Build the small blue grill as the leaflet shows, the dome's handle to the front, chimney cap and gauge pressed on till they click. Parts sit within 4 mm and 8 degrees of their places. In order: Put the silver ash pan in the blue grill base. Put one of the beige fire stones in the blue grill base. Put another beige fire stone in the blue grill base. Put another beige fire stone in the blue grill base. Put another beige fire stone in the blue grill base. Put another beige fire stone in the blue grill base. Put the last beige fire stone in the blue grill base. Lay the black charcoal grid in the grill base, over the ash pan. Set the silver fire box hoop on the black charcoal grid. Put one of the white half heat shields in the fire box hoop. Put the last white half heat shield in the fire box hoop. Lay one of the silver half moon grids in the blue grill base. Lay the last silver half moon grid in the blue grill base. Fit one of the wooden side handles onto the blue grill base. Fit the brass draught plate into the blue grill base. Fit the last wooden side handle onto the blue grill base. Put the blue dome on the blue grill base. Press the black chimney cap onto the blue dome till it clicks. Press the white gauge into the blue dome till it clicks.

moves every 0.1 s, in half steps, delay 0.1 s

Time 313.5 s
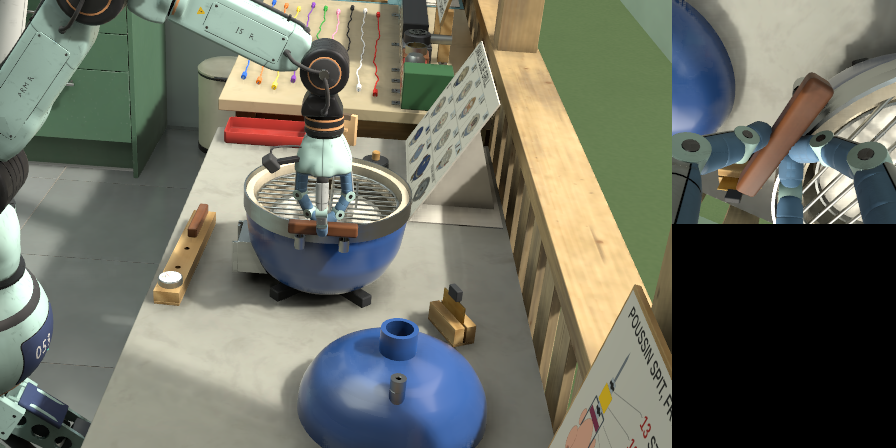C528 R506683593504600493504507600010t500482646i504510641m494510642e420594601

R502500500
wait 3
R500500500
hold
Ri476479475m525479475
Ri477479475m524479475
Rt500524487i483485484m518485484
Rt500507497i496495496m504495496
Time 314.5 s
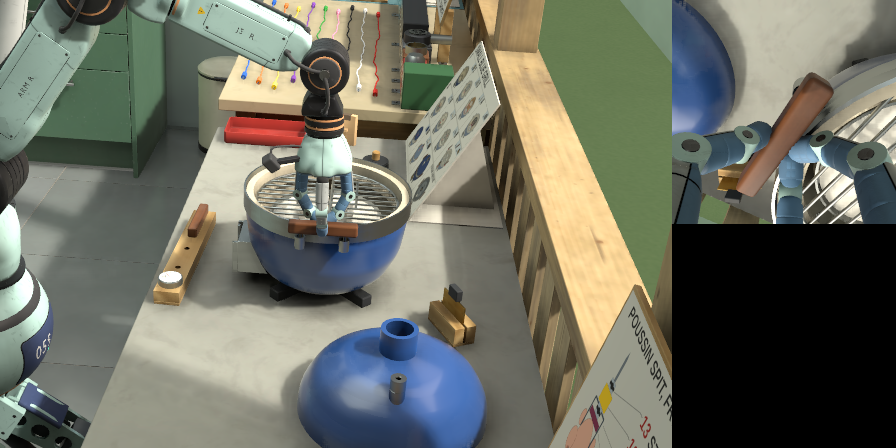C528 R506683593504600493504507600010t500482646i504510641m494510642e420594601

Rt500499500i504501500m496501500
Rt500497500i506502501m494502501
Rt500495499i509503501m491503501
Rt500488500i519506504m482506504
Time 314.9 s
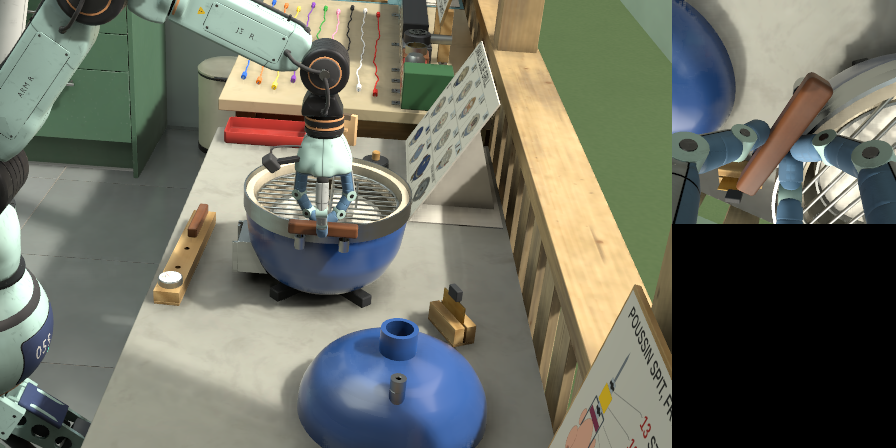C528 R506683593504600493504507600015t500479647i507511641m492511642e420594601

Rt500488500i521506504m479506504
Rt500493500i522506505m480506504
Rt500499500i519505504m484504503
Ri517505504
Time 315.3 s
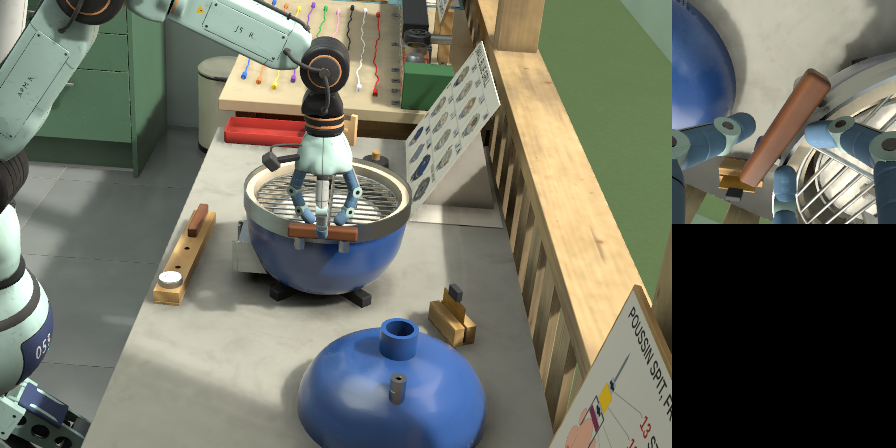C528 R506682593504600493504507600043t500468646i522514643m474515645e420594601

Ri515505504m494502502
Ri513505505m498501502
Rm501501501
Ri511505505m503500501
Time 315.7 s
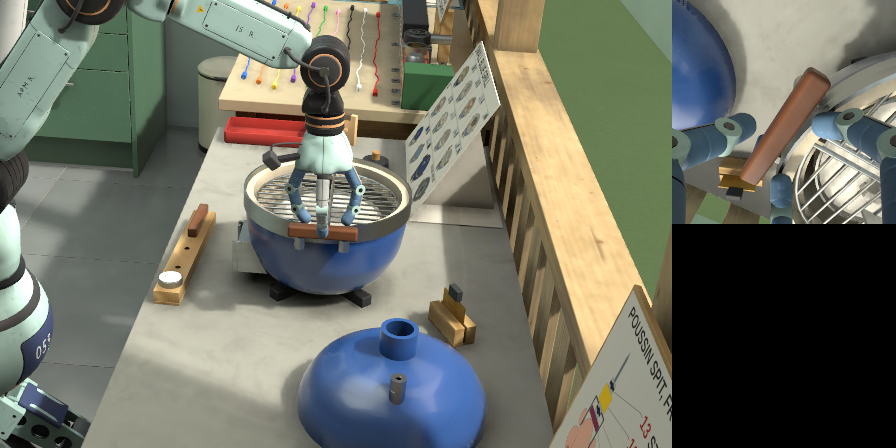C528 R506682593504600493504506600052t500469646i528515645m465517647e420594601

Ri510505504m504500500
Rm505499500
R500508500i510506504m505498499
R500494500m505498499
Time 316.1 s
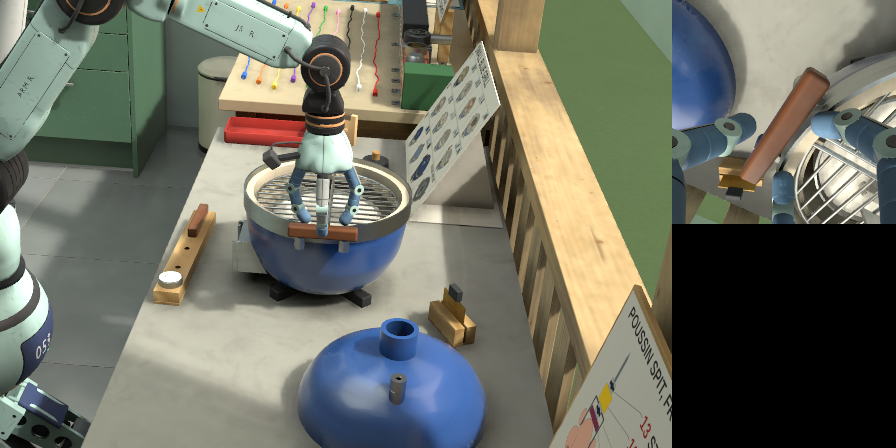C528 R506681593504600494504506600049t500469646i528515646m468518648e420594601

R502474500500502498500i510506504
R515448501501508496500i505504502
R529432501506518491500i494497498
R551440499513532483500i490496497
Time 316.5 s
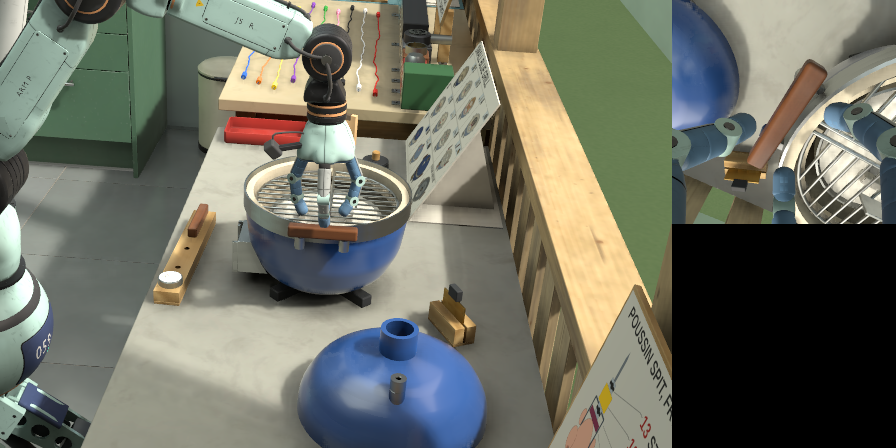C528 R508675593505600494507506600054t500469646i537520650m473516647e420594601

R571452497518542478500i491496497
R579480499520546478500i495498498
R579506499523548479500
R579532499526548479500
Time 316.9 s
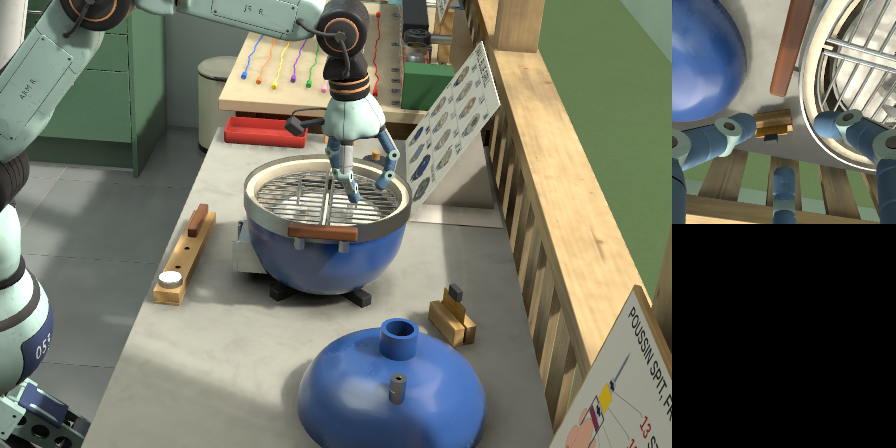C528 R522665593518598502535491593047t500469646i528516647m473516647e424596599

R581552499530548478500
R587566500535550479500
R595574498539554480500
R589576499537550483500
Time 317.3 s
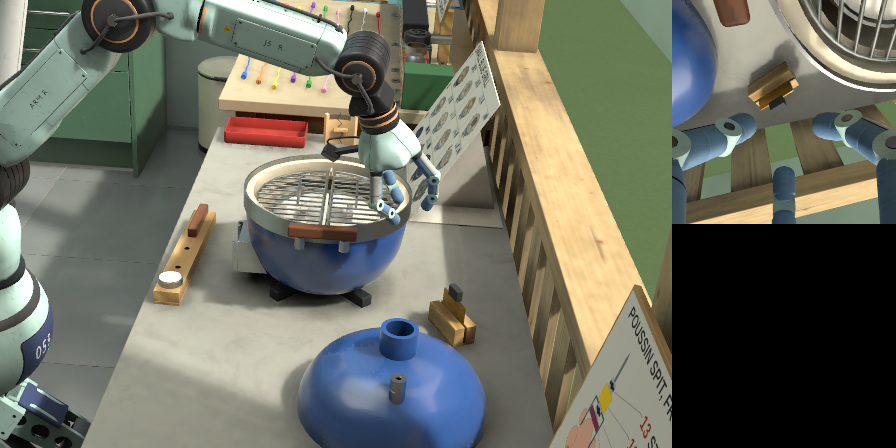C528 R541675593536592514563465569046t500469646i527516647m473516647e433604596

R575580498534542483500
R555588498526530487500
R530588498515516493500
R514576499507508497500
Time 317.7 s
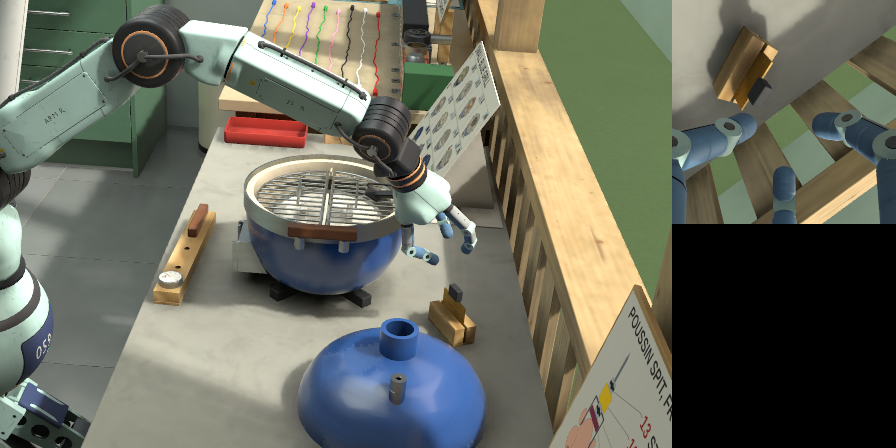C528 R557692593550584522575445536046t500469646i527516647m473516647e443615593

R504552501
R498528500
hold
hold
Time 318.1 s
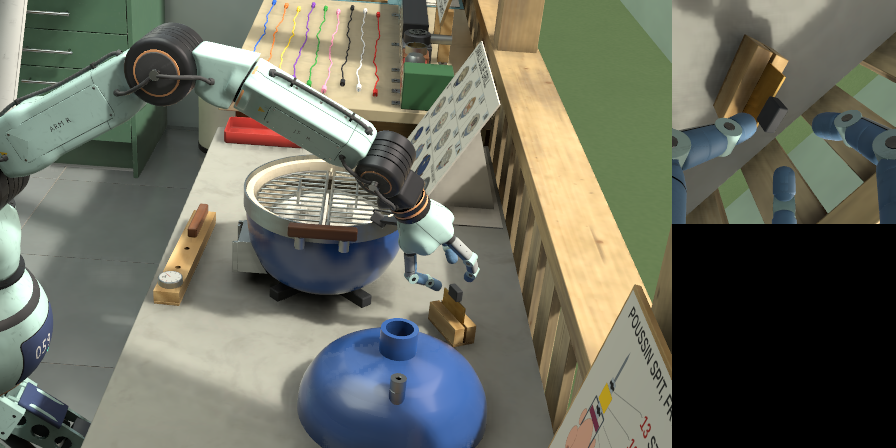C528 R559702593549584524578445531046t500469646i527516647m473516647e447620592

hold
R505534507495498485500t500501500m501499499
R507556507494498481500t500508497i489493496m512493495
R508576509492500479500t500503500i497498500m502499500
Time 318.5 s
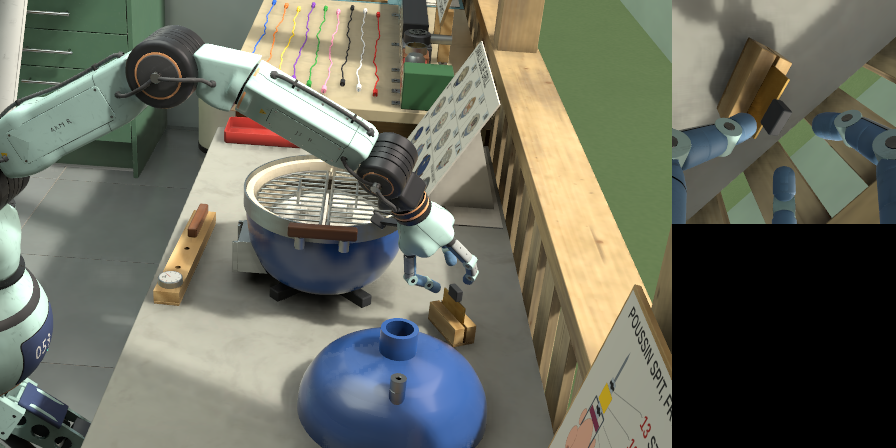C528 R558703592548584524579446530046t500469646i527516647m473515647e447621592

R501498508500498498500t500503499i495497498m505497498
Rt500499500i501500500m499500500
Rt500497501i503502501m497502501
Rt500496502i505503502m494503502
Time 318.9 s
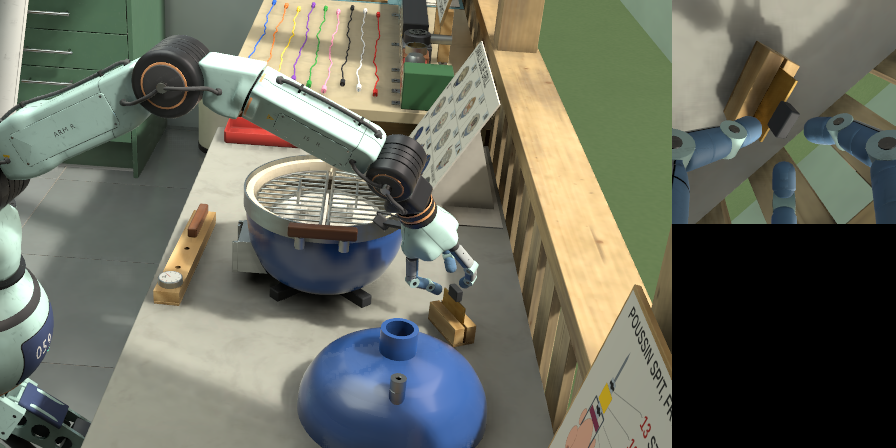C528 R558704592544586525581450532034t500473645i521512645m479512645e449623591

R502498498m494503502
R502496498i503502501
R502488498t500499500
R503480495498498498500
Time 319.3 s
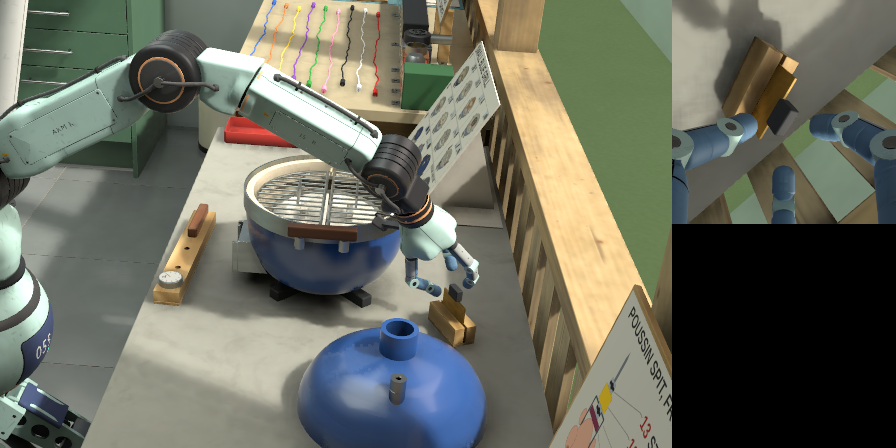C528 R559704591547585523579448532044t500469647i526515647m474515647e448622591

R503476493493486495500
R503476493484470491500
R503482495473448485500
R502490500461430479500
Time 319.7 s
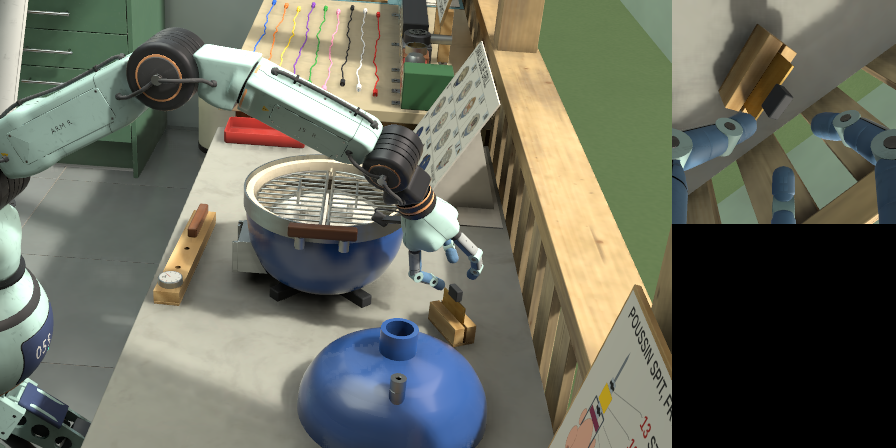C528 R559699590547585523573448544046t500469647i527515647m473515647e447621591

R500498500457418476500
R500500500452412474500
R500500500452410474500
R499500504452410474500
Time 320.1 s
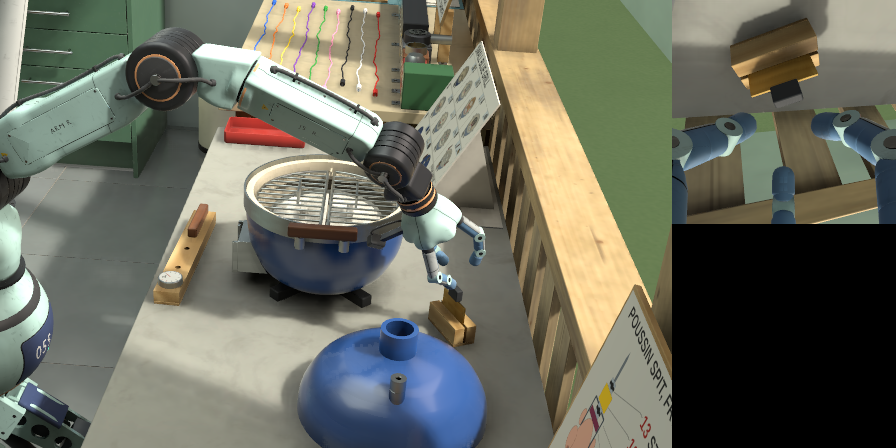C528 R560698590547585524524461589046t500469647i527516647m473515647e447621591

R497500505455416476500
R497500505457422478500
R498500502468440482500
R500500500477454486500
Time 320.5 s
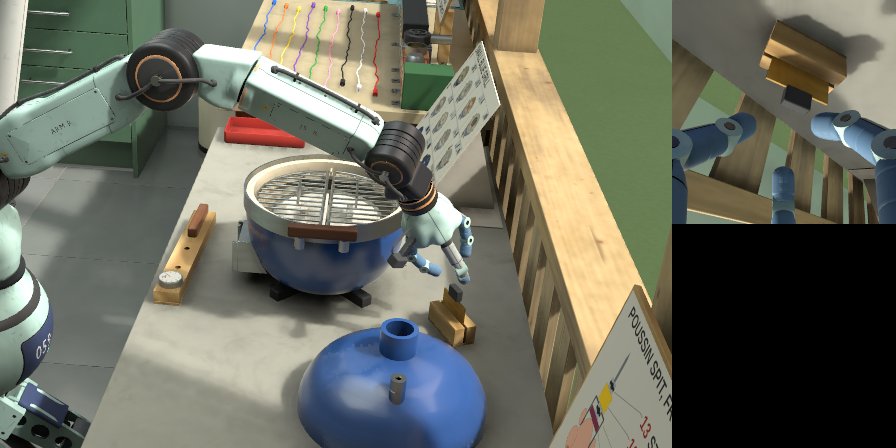C528 R559698591546585525459495591046t500469647i527516647m473515647e447621591

R500500498486476492500
hold
hold
hold
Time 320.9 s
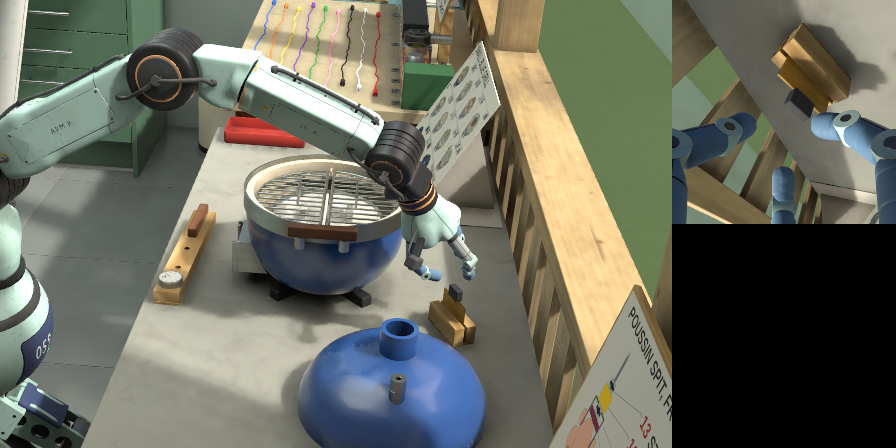C528 R559698591546585525441508580046t500469647i527516647m473515647e447621591

R502500502
R505500503 B499498500
R505500507 B497496500
R508498509 B496494501
R510498510 B495493501
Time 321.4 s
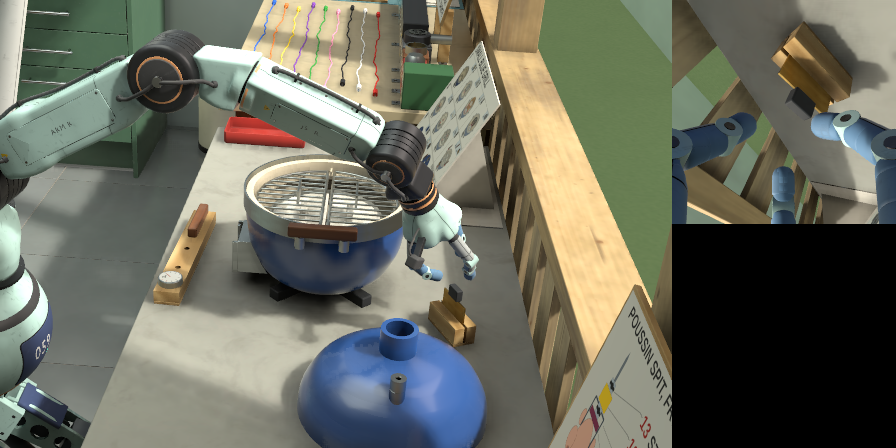C528 R559698591546585525441508580046t500469647i527516647m473515647e447622590

R515502513 B494491501
R515502515 B493490501
R516500517 B492489501
R518498521 B491488501
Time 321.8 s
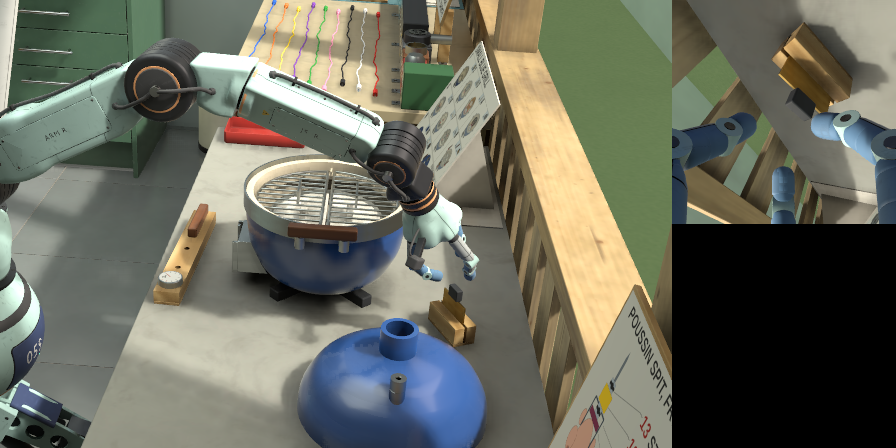C528 R560698591546585525441508580046t500469647i527516647m473515647e447625588

R518500521 B491487502
R517500517 B491487502
R518500519 B492488501
R518500519500502500500 B492489501
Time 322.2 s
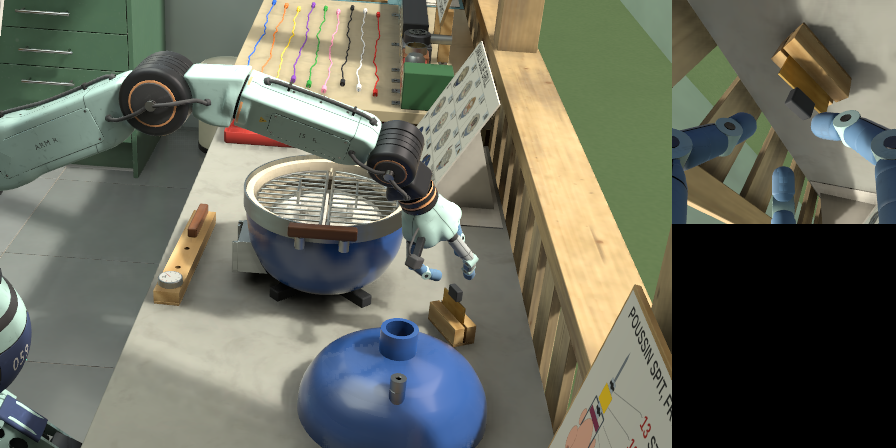C528 R559698591546585526440508580046t500469647i527516647m473515647e445629585

R518500519 B492489501
R515500515 B493490501
R512500512 B495492501
R510502512 B496494501
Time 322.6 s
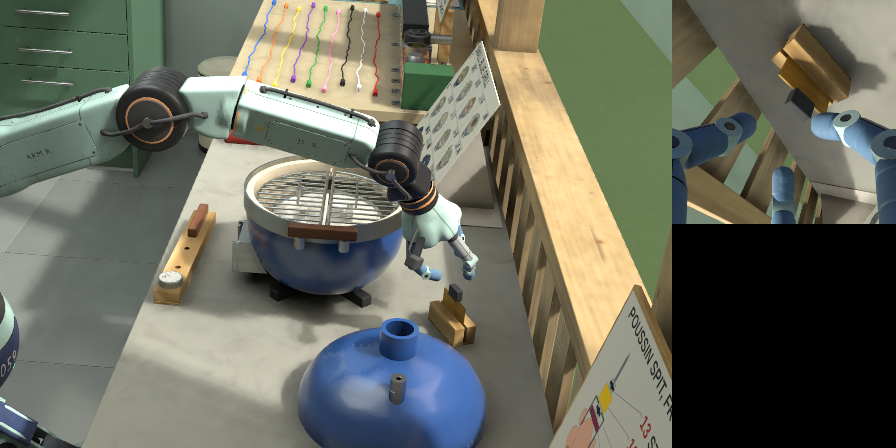C528 R559697590546585525441508580046t500469647i527516647m473515647e444634582

R508500509 B497495501
R503500504 B498497500
hold
R502500502
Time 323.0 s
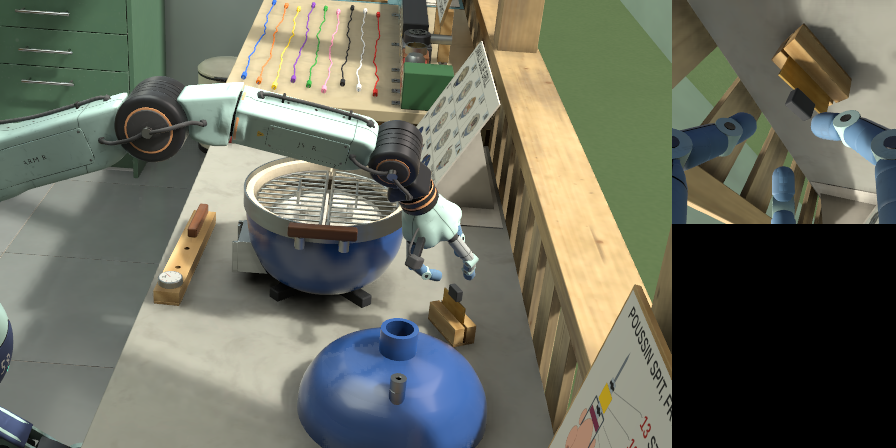C528 R559698590546585525441508580046t500469647i527516647m473515647e444637581

hold
hold
R500502500t500502500i499499500m501500500
R498508502495494495500t500504499i495497499m505498499
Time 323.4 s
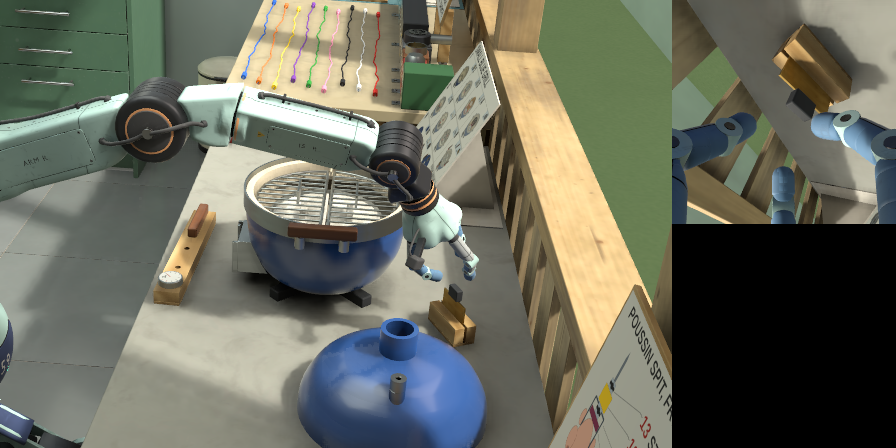C528 R559698590546585525441508580046t500469647i527516647m473515647e444637581

R499518506490488492500t500513496i484491494m516491494
R500524508485484487500t500505498i494496498m506497498
R500530510485482485500t500498501i502501501m498501501
R498538511485484487500
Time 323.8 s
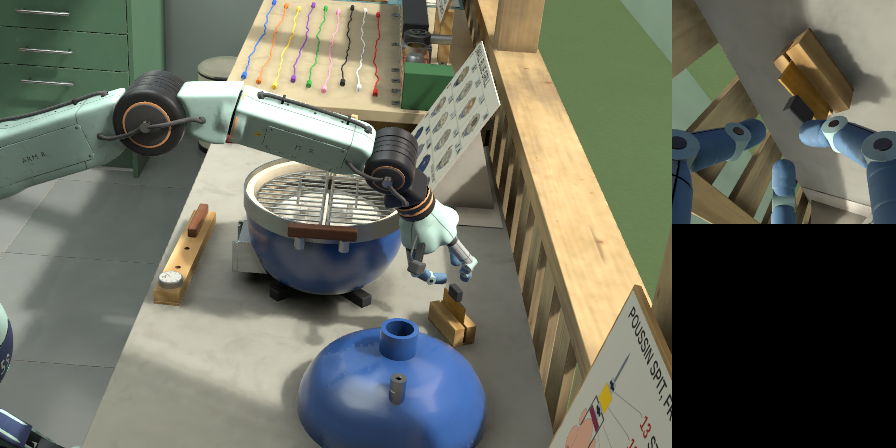C528 R560701591549584523435517575024t500478644i517510644m483510643e443634582

R500546508488488488500t500496502
R501544504493492493500
R498540500
R500524498i501501500
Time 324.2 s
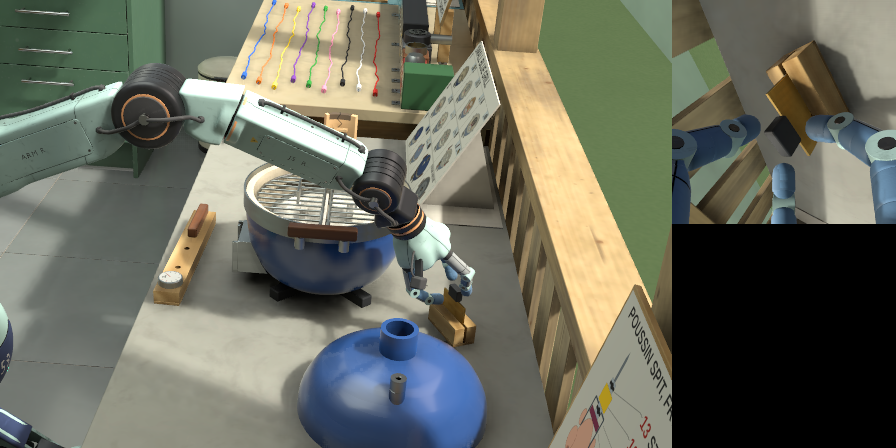C528 R559710593553582521430528566038t500472647i523513646m476514646e442633583

R500508500
hold
hold
Rt500506500i495497500m505497500
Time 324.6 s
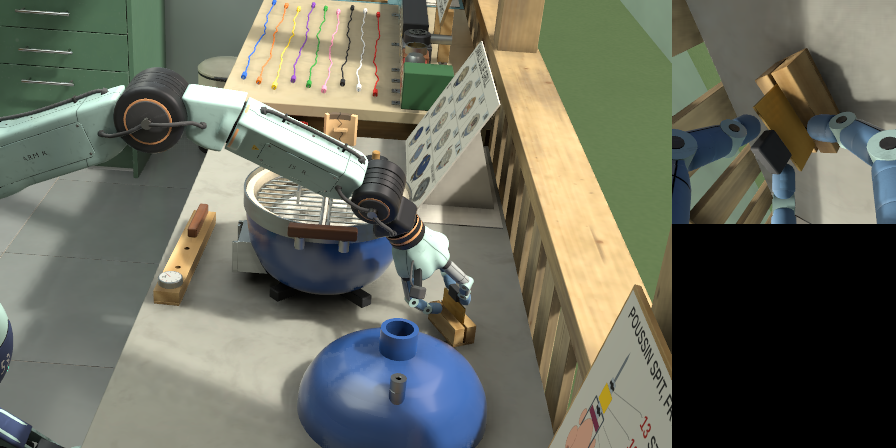C528 R559713593553582521430528566039t500472647i524514647m476514646e443634583

Rt500505499i496498499m503498499
Rt500514494i483490492m517490492
Rt500501500i496498500m499500500
Rt500498501
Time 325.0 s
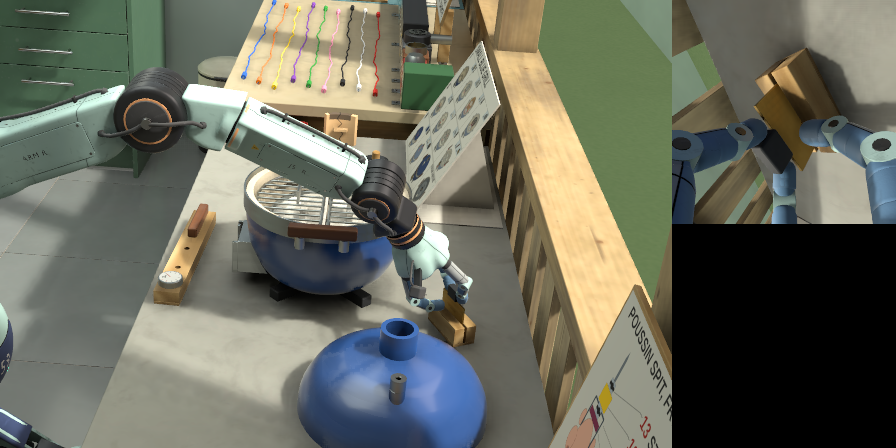C528 R559713593553582521430528566025t500478645i515509643m481512645e443634583

Ri503502504
Ri499499501
Rt500514494i485491492m517490492
Rt500527486i471483479m531482480
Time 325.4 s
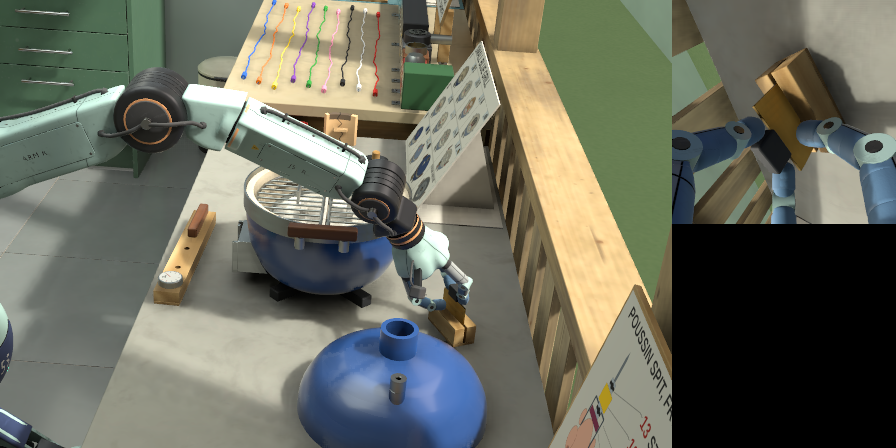C528 R559713593553582521430528566029t500476647i516509646m478513646e443634583

Rt500533479i466480468m538477469
Rt500530481i477487479
Rt500528483i482490484m533477473
Rt500522488i490495494m527479480
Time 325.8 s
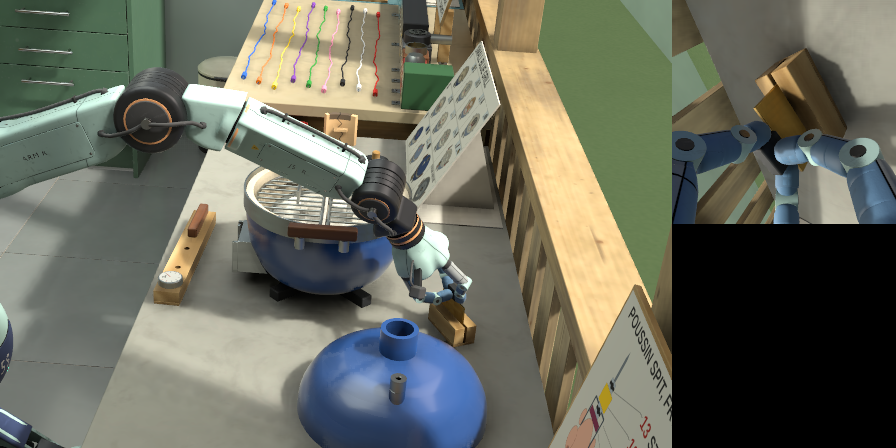C528 R559713593553582521430528566013t500480645i502501637m482513645e443634583

Rt500521489i492496495m525480482
Rm525479482
R500498500
R500482500
R500460500m525478481
R500444500t500523487i489495493m526476479
